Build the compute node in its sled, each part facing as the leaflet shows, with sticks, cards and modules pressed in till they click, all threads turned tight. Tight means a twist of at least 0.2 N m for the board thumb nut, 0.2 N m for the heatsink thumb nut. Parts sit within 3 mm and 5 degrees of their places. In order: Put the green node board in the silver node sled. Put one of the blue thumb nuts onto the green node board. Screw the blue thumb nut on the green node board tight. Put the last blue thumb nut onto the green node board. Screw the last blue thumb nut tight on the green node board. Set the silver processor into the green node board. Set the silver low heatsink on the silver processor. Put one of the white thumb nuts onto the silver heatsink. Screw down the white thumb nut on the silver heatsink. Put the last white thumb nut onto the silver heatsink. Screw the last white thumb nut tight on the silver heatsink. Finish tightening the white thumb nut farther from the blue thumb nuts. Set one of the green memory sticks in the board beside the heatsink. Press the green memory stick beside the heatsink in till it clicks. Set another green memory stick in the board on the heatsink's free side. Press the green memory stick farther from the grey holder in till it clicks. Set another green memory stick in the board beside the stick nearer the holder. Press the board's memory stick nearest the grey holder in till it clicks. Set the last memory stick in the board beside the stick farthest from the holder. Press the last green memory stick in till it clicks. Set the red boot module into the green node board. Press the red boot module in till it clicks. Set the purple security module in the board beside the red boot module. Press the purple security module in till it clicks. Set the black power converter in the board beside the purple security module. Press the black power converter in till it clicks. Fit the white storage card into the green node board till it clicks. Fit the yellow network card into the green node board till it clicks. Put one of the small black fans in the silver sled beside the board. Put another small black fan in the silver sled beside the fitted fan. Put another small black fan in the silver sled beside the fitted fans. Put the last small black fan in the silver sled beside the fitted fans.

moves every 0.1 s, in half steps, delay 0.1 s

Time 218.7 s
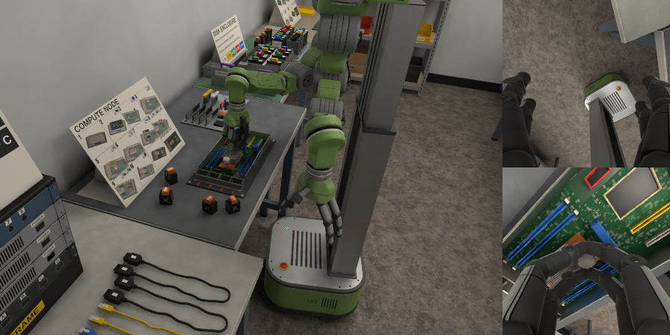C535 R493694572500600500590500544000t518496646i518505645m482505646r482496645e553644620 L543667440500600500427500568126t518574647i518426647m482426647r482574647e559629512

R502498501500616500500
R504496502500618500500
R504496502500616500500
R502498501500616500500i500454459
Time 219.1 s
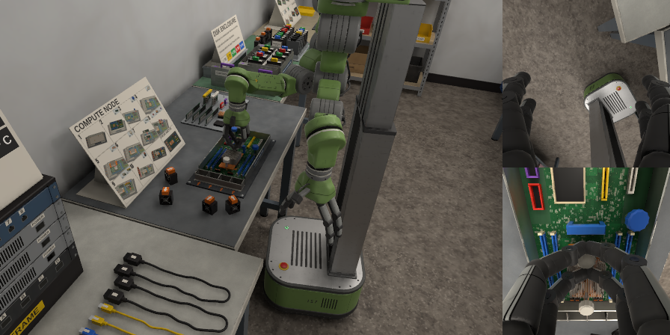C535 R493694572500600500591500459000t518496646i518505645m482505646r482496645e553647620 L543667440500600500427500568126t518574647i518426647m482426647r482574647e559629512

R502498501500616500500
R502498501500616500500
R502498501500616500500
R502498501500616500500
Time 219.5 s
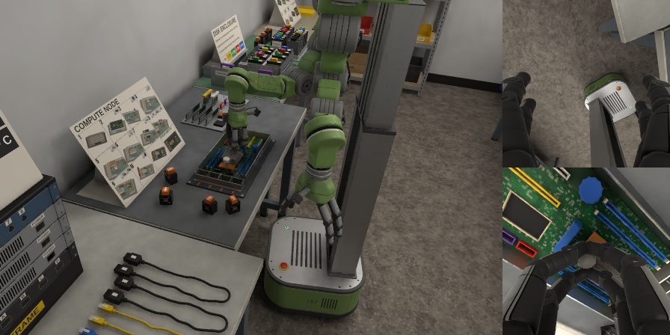C535 R493694572500600500527500404000t518496646i518505645m482505646r482496645e552649619 L543667440500600500427500568126t518574647i518426647m482426647r482574647e559629512

R502498501500616500500
R502498501500616500500
R502496501499616502500
R502498501499616502500
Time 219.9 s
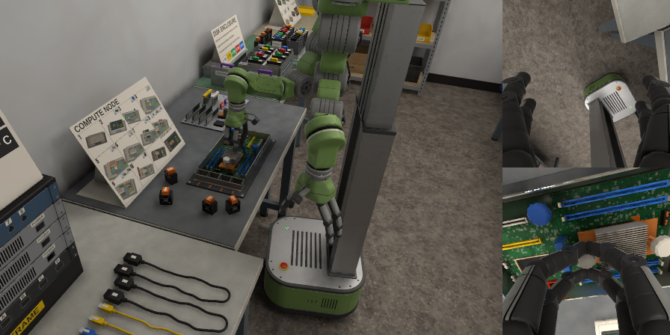C535 R493694572500600500443501418000t518496646i518505645m482505646r482496645e551651619 L543667440500600500427500568126t518574647i518426647m482426647r482574647e559629512

R502498501500616500500
R502496501500616500500
R502498501500616500500
R502498501499592502500t500532476i500457464m500456462r500542464
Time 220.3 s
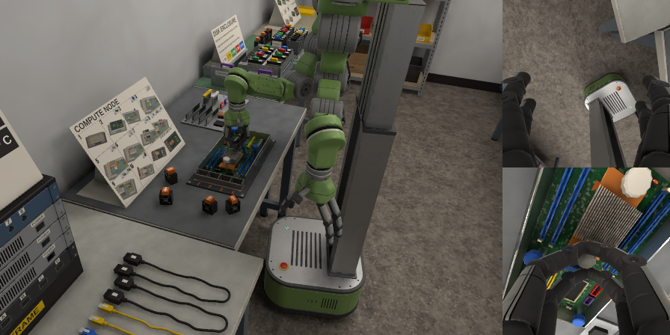C535 R493694572500600501400500490000t518496646i518505645m482505646r482496645e551652618 L543667440500600500427500568126t518574647i518426647m482426647r482574647e559629512

R502496501499550502500t500517489i500474483m500473482r500525483
R502498501500518500500t500498499i500499498m500499497r500500498
R502498501t500490501i500509501m500509500r500490501
Rm500508501
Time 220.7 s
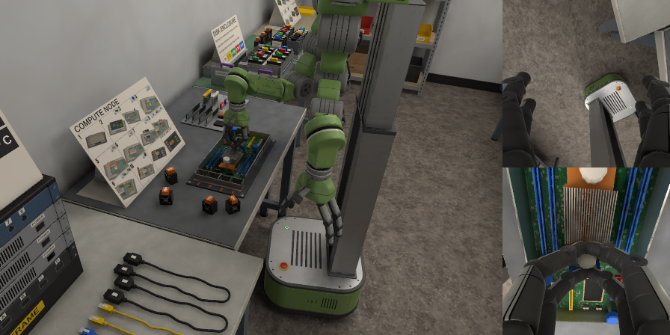C535 R493694572500600500403500524000t518493646i518505645m482507646r482495645e551653618 L543667440500600500427500568126t518574647i518426647m482426647r482574647e559629512

Rr500492502
Rr500494502
R503498503500474500500r500498501
R503496503500428500500
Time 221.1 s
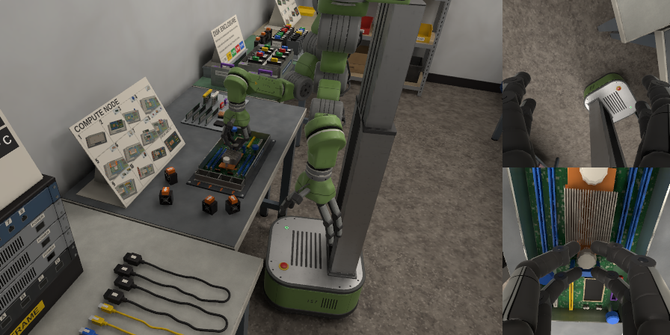C535 R493694572500600500402500522012t518486647i518513646m482513647r482486647e551653618 L543667440500600500427500568126t518574647i518426647m482426647r482574647e559629512

R501498503500396500500
R502498501500384500500
R502498501498382499500
R504498502498384499500
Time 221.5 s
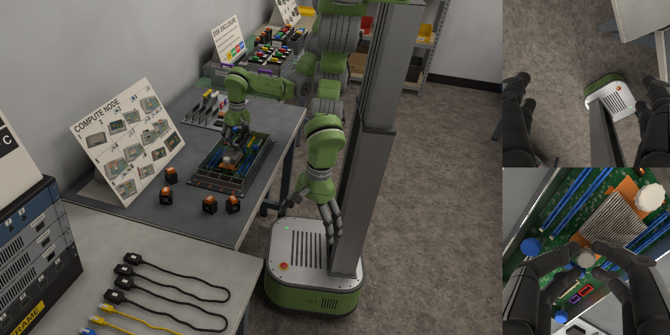C535 R493693572500600500415500447012t518486647i518514646m482514647r482486647e551652618 L543667440500600500427500568126t518574647i518426647m482426647r482574647e559629512

R501500503500384500500
R502500501500384500500
R502498501500384500500
R503498503499384502500
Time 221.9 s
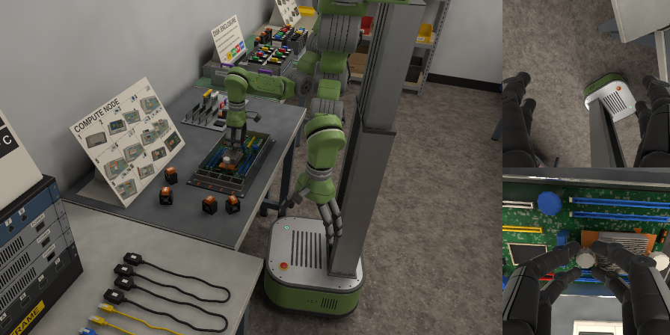C535 R493694572500600500486500401012t518486647i518514646m482514647r482486647e551651619 L543667440500600500427500568126t518574647i518426647m482426647r482574647e559629512

R502498501499384502500
R502500501500384500500
R502498501500384500500
R503498503500384500500
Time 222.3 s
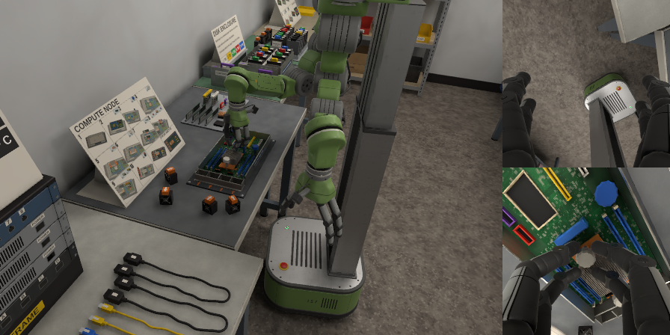C535 R493694572500600500567500426012t518486647i518514646m482514647r482486647e552649619 L543667440500600500427500568126t518574647i518426647m482426647r482574647e559629512

R501498503500384500500
R502500501500384500500
R502498501500384500500
R504500502500384500500
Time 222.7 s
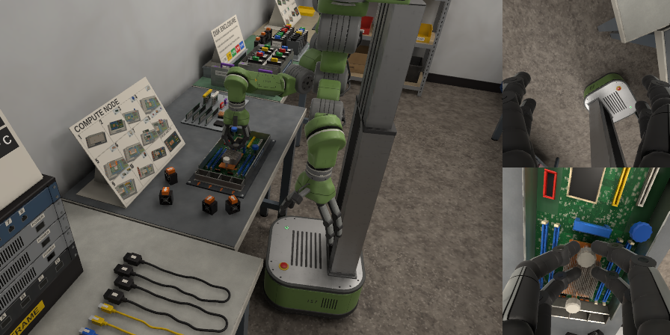C535 R493693572501600500600499504012t518486647i518514646m482514647r482486647e552646619 L543667440500600500427500568126t518574647i518426647m482426647r482574647e559629512

R501500503499384502500
R504498502499384502500
R504498502500384500500
R502498501500384500500
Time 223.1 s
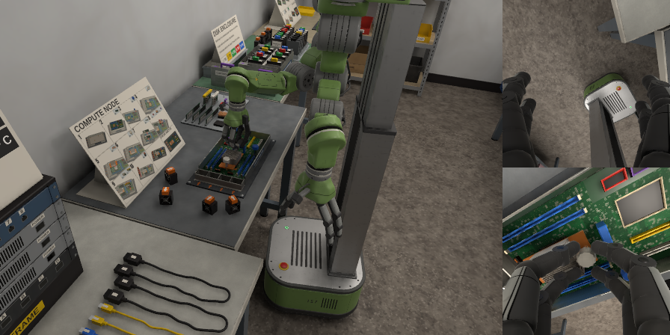C535 R493693572500600500561500579012t518486647i518514646m482514647r482486647e553644620 L543667440500600500427500568126t518574647i518426647m482426647r482574647e559629512

R501498503498384499500
R501498503500384500500
R501500503500384500500
R502500501500384500500
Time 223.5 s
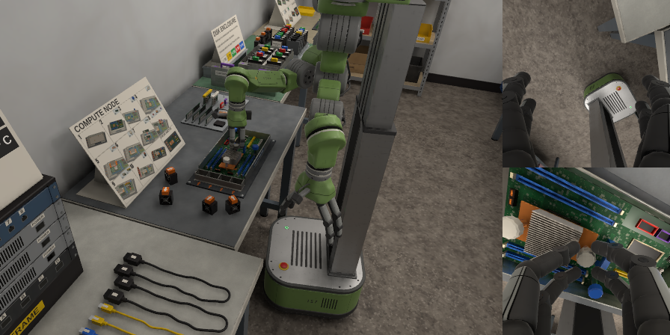C535 R493693572500600500478500598012t518486647i518514646m482514647r482486647e553641620 L543667440500600500427500568126t518574647i518426647m482426647r482574647e559629512

R504500502500384500500t500505500i500496500m500495500r500506500
R502500501498384499500
R502500501498408499500t500505500i500496500m500494500r500506500
R501500503500450500500t500505500i500496500m500494500r500506500
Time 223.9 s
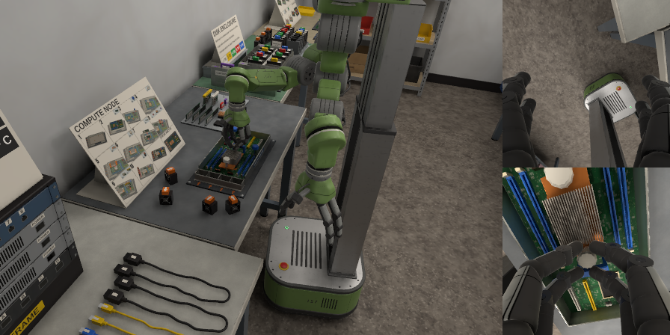C535 R493694572500600500412500548005t518490647i518511646m482510647r482490647e553638620 L543667440500600500427500568126t518574647i518426647m482426647r482574647e559629512

R501500503500508500500t500505500i500496500m500495500r500505500
R502500501499568502500t500504500i500495500m500500499
R502500501499606502500t500501500i500499500m500497499r500503499
R502500501500616500500t500516492i500479489m500475487r500523487
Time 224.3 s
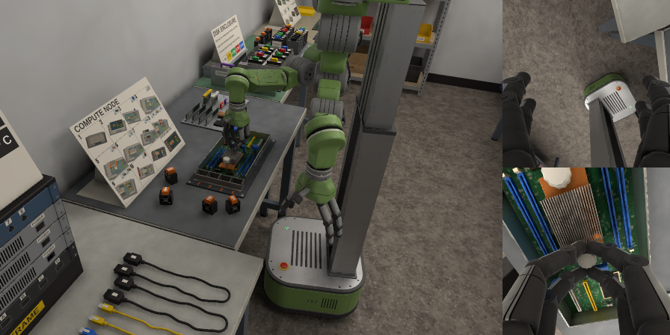C535 R493694572500600500432500573000t518494647i518507647m482508647r482494647e553639620 L543667440500600500427500568126t518574647i518426647m482426647r482574647e559629512

R501498503500616500500t500529481i500462472m500458470r500539470
R502498501500618500500t500537471i500453457m500450454r500548455
R502498501500618500500t500535472i500454458m500452455
R502496501500616500500i500455459m500452456r500547456
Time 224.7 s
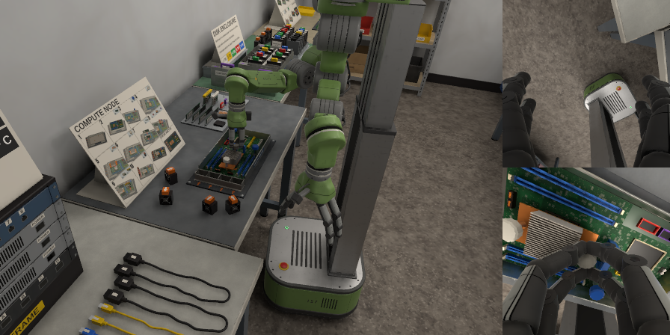C535 R493694572500600500502500600000t519496646i518505645m482505646r482496646e553641620 L543667440500600500427500568126t518574647i518426647m482426647r482574647e559629512

R504496502500616500500
R504496502500616500500t499534474r500546457
R502498501500616500500
R502498501500616500500
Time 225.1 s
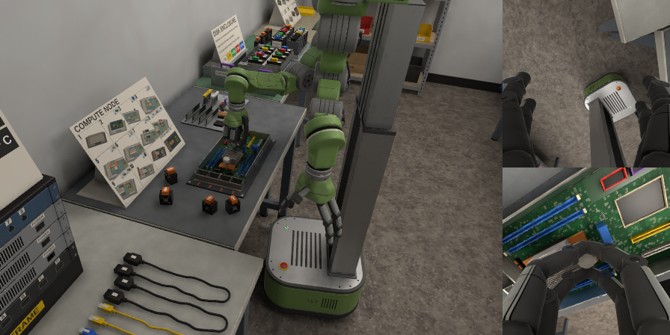C535 R493694572500600500578500563000t519497646i518505645m482505646r482496646e553644620 L543667440500600500427500568126t518574647i518426647m482426647r482574647e559629512

R504496502502616501500
R504498502502616501500
R502498501500616500500
R502498501500616500500
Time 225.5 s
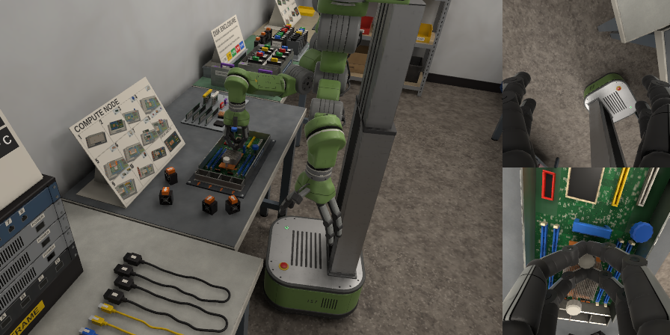C535 R493694572500600500595500470000t519497646i518505645m482505646r482496646e552647619 L543667440500600500427500568126t518574647i518426647m482426647r482574647e559629512

R504498502500616500500
R504498502500616500500
R502498501500616500500
R502498501500616500500
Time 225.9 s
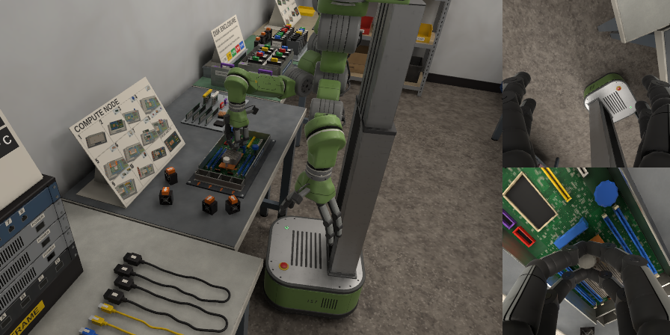C535 R493694572500600500538500407000t518497646i518505645m482505646r482496646e552650619 L543667440500600500427500568126t518574647i518426647m482426647r482574647e559629512

R502496501500616500500
R502496501500616500500
R502498501500616500500
R502498501500616500500
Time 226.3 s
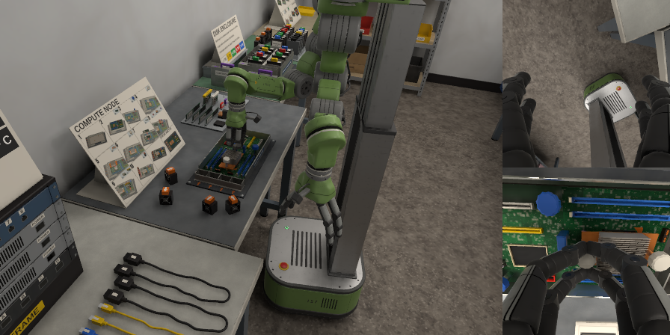C535 R493694572500600500463500407000t518497646i518505645m482505646r482496646e552651619 L543667440500600500427500568126t518574647i518426647m482426647r482574647e559629512

R502496501499618502500
R502498501499616502500
R502498501500616500500
R502498501500616500500
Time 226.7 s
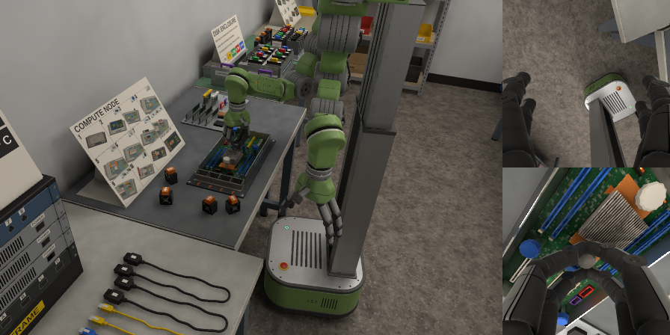C535 R493694572500600500405500469000t518497646i518505645m482505646r482496646e551653619 L543667440500600500427500568126t518574647i518426647m482426647r482574647e559629512

R502498501500592500500t500531477i500458465m500455462r500543463
R502496501500550500500t500516489i500475483m500473481r500526482
R502496501500518500500t500497499i500499498m500498497r500500497
Rt500490501i500509501m500509500r500490501
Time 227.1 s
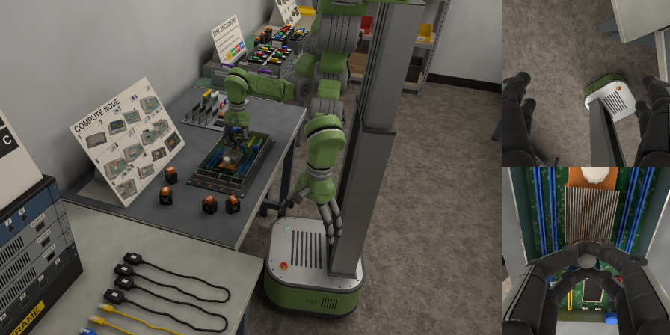C535 R493694572500600500403500524000t519495645i518505645m482506646r482495646e551653618 L543667440500600500427500568126t518574647i518426647m482426647r482574647e559629512

hold
hold
Rr500495501
R501498503500476500500t500495500i500506500m500505500r500494500
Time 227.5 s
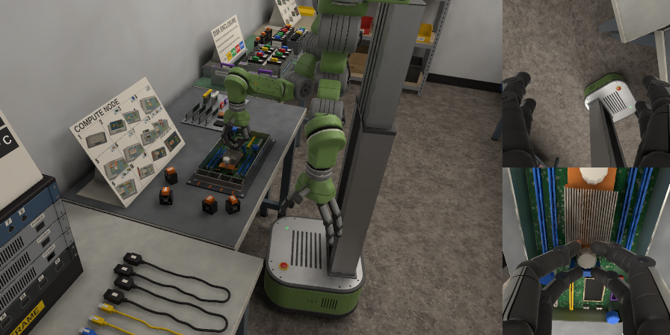C535 R493694572500600500403500524011t519486647i518514646m482514646r482487647e551653618 L543667440500600500427500568126t518574647i518426647m482426647r482574647e559629512

R501494503500432500500t500492500i500508500m500508500r500491500
R503492503500402500500
R504496502500392500500
R504498502498390499500r500498500
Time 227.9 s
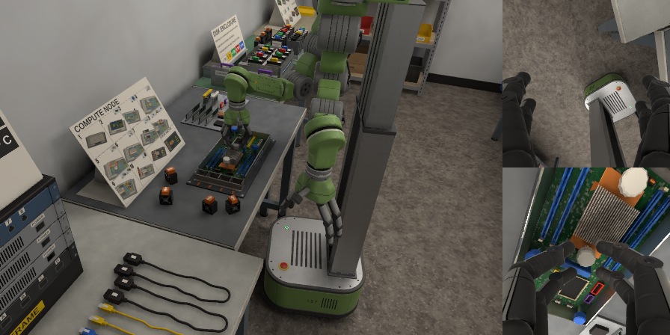C535 R493693572500600501404500471025t519479647i518520646m482520646r482479647e551652618 L543667440500600500427500568126t518574647i518426647m482426647r482574647e559629512

R502498501498390499500
R501500503500388500500
R501500503500390500500
R502498501500390500500
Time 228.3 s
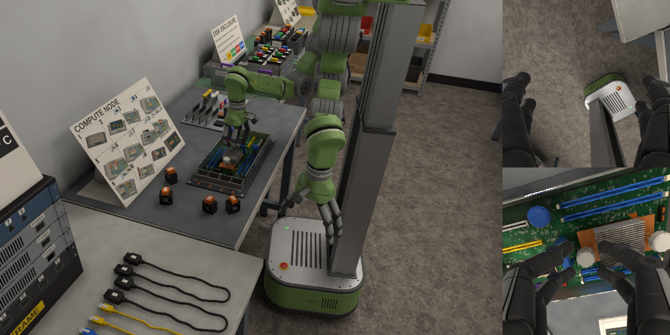C535 R493693572500600500457500410027t519478647i518521646m482522646r482478647e551651619 L543667440500600500427500568126t518574647i518426647m482426647r482574647e559629512

R502498501499390502500
R504500502500392500500
R501498503500390500500
R502498501500390500500
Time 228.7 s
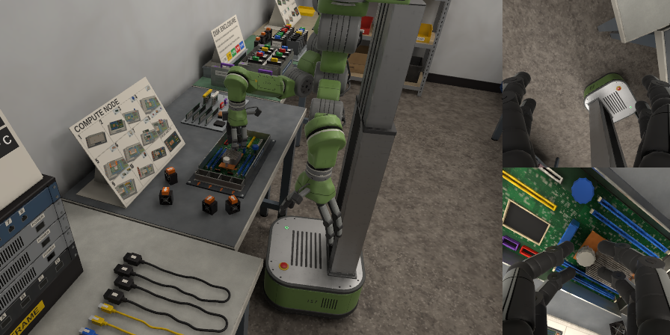C535 R493693572500600500547500412027t519478647i518521646m482522646r482478647e552649619 L543667440500600500427500568126t518574647i518426647m482426647r482574647e559629512

R502498501500390500500
R504500502500390500500
R501500503500390500500
R503500503500390500500
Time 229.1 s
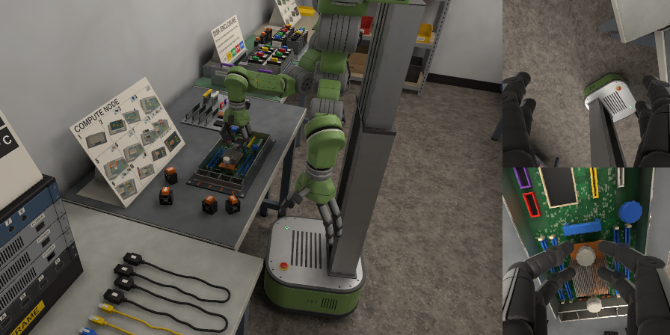C535 R493693572500600500594500466027t519478647i518521646m482522646r482478647e552647619 L543667440500600500427500568126t518574647i518426647m482426647r482574647e559629512

R502498501499392502500
R502498501497390501500
R502498501500390500500
R503498503500392500500
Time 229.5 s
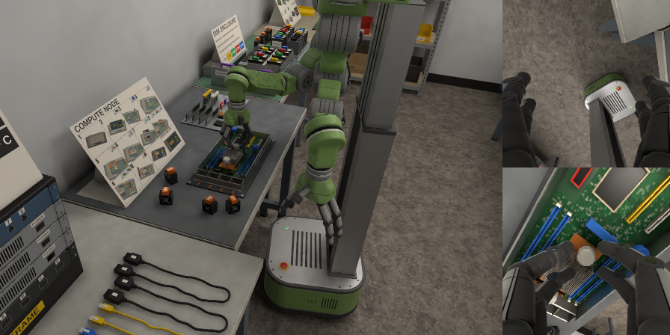C535 R493693572500600500589500546027t519478647i518521646m482522646r482478647e552645619 L543667440500600500427500568126t518574647i518426647m482426647r482574647e559629512

R504500502500390500500
R501500503500390500500
R501498503500390500500
R502498501500392500500
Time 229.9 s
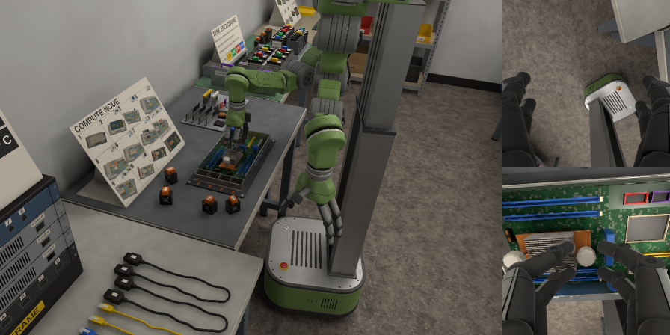C535 R493693572500600500526500597027t519478647i518521646m482522646r482478647e553642620 L543667440500600500427500568126t518574647i518426647m482426647r482574647e559629512

R504500502500390500500
R503498503500410500500
R506498507501444498500
R510500511502462494500
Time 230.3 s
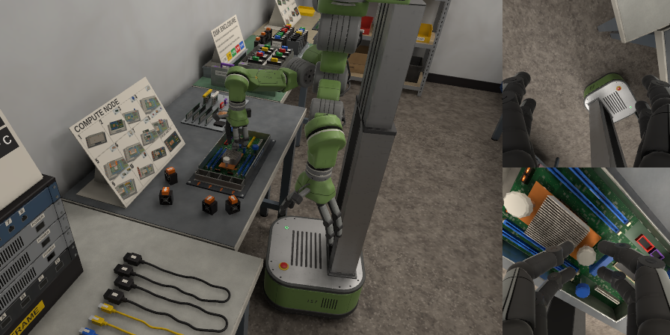C535 R493693573500600501456499590027t519478647i518521646m482522646r482478647e553640620 L543667440500600500427500568126t518574647i518426647m482426647r482574647e559629512

R514498513503456493500
R514502513505458493500
R510508511504472495500
R506508507502486496500
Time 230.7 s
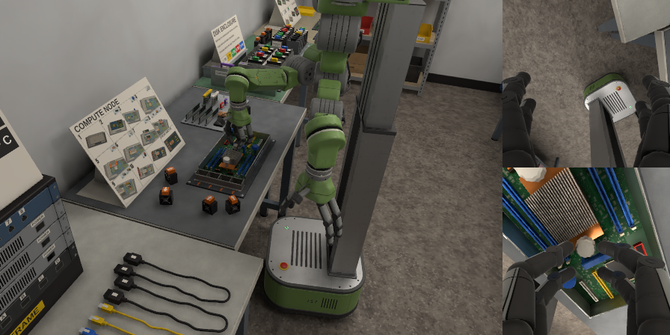C535 R496693575504600505432500574027t519478647i518521646m482522646r482478647e553638620 L543667440500600500427500568126t518574647i518426647m482426647r482574647e559629512

hold
R502500501t500505500i500495500m500495500r500506500
Ri500491500m500490500
Rt500505500i500496500m500496500
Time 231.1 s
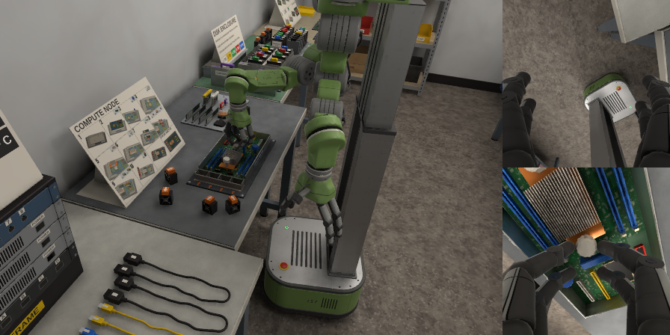C535 R496694575506600505430500571023t519481647i518520646m482520646r482480647e553638620 L543667440500600500427500568126t518574647i518426647m482426647r482574647e559629512

Rt499500500i500501500m500495500r500506500
Rt500508497i500489496m500491496r500510496
Rt500523489i500468484m500471484r500529484
Rt500535480i500452468m500458469r500542469
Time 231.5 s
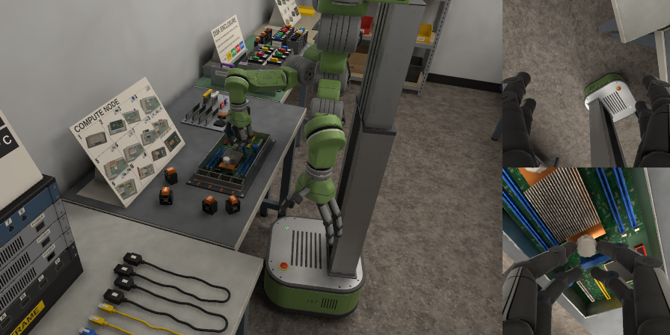C535 R496694575505600505430500571020t518483646i518518646m482506643r482494643e553638620 L543667440500600500427500568126t518574647i518426647m482426647r482574647e559629512

Rt500537476i500449462m500462469r500538469
R504498500500520500500t500537476
R506498496500554500500m500463471
R508498492500578500500t500536477r500537471
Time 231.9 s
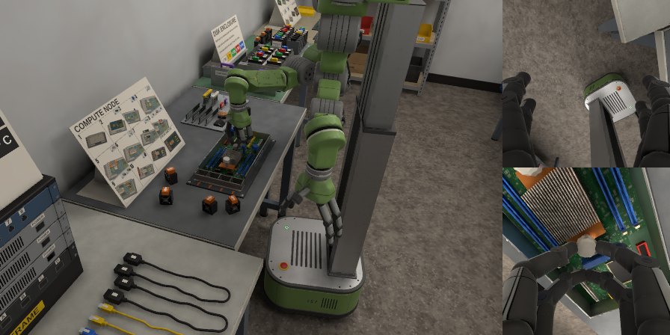C535 R497695575506600505438500579018t518484646i518518646m482504641r482495642e553638620 L543667440500600500427500568126t518574647i518426647m482426647r482574647e559629512

R507496490499586502500
R505498489499588502500
R502498490500588500500
R500498489500588500500
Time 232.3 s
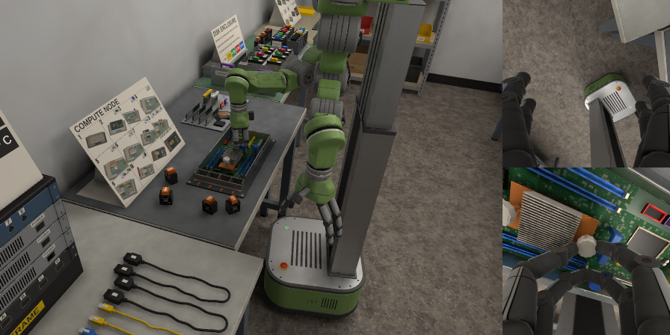C535 R497694572507600500498500600017t518484645i518518646m482504641r482495642e553641620 L543667440500600500427500568126t518574647i518426647m482426647r482574647e559629512

R499498491500588500500
R498498490502588501500
R497498492502588501500
R494498493500588500500
